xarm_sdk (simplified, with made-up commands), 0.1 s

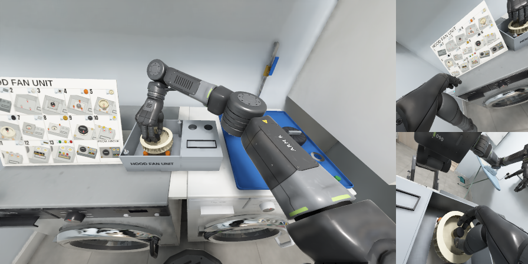R 533 -18 89, -1 1 -100, -76 65 1, 26, tips 15 26 124, 24 67 125, 6 67 125, -10 40 66, -21 39 60. L 331 421 204, 0 0 -100, -100 9 0, 96, tips 15 12 123, 21 -106 124, 4 -106 125, -13 -107 122, -28 -104 102. Base. Head -20 35. Camera 143 -28 444, 69 -28 -67, -34 -94 5
right.set_servo_cartesian([532.9, -18.5, 89.2, 179.5, 0.2, -130.3])
right.set_gripper_position(228)
right.move_thumb(14.9, 26.2, 124.4)
right.move_index(24.2, 67.1, 125.4)
right.move_middle(6.4, 66.9, 125.2)
right.move_ring(-9.7, 40.2, 65.9)
right.move_little(-21.4, 38.8, 59.7)
left.set_servo_cartesian([331.5, 421.2, 204.2, -180.0, 0.0, -95.2])
left.set_gripper_position(850)
left.move_thumb(15.1, 12.0, 123.1)
left.move_index(21.1, -105.7, 124.2)
left.move_middle(4.0, -106.2, 125.3)
left.move_ring(-12.5, -106.9, 121.5)
left.move_little(-28.1, -104.4, 102.2)
base.move(0.0, 0.0, 0.0)
head.move(-20.1, 35.0)

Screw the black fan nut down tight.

right.set_servo_cartesian([533.5, -19.0, 88.9, 179.8, -0.1, -130.4])
right.set_gripper_position(171)
right.move_thumb(14.9, 31.2, 124.4)
right.move_index(24.2, 62.1, 125.4)
right.move_middle(6.4, 62.9, 125.2)
right.move_ring(-9.7, 40.3, 65.1)
right.move_little(-21.2, 38.8, 59.8)
left.set_servo_cartesian([331.6, 421.5, 204.0, -180.0, 0.0, -95.2])
base.move(0.0, -0.1, 0.0)
